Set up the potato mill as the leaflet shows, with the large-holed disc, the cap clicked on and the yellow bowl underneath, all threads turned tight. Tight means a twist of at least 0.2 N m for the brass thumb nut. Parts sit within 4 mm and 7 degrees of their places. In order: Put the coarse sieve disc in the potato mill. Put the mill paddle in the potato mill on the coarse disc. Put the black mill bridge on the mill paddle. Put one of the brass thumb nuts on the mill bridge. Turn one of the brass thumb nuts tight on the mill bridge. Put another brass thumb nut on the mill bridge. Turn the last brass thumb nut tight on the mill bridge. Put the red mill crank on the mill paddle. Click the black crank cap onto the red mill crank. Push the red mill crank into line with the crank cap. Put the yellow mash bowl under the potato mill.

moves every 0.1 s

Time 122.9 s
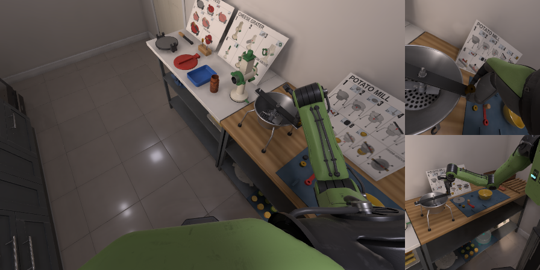C559 R602640359500600501593500537012t514526625i516562625m507544570r490541561e589614279

Rt501496499i499505500
Rt498497500i502503500
Rt492499500i508501500
Rt487504500i513496500
Rt486508500i514493500
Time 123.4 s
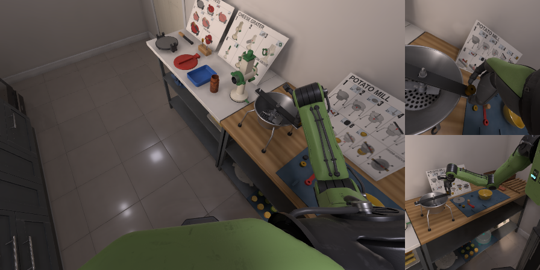C559 R602639359500600501593500537015t504524624i526564625m507544570r490541561e589613279

Rt492508500i508492500
Rt500509500i501492499
Rt506510500i494490498
Rt508510499i493490497
Rt508506500i495494498
